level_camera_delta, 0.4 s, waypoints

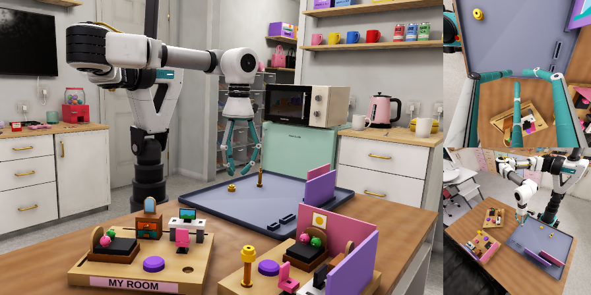R 48 244 907, 0 100 -1, 40 -1 -92, 26, tips 0 -19 199, 17 10 200, -17 10 200. Base. Camera 374, 1 20 98, 100 -3 0

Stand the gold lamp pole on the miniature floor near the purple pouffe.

R565500658502469500501t500500500i500500500m500500500 B500500500
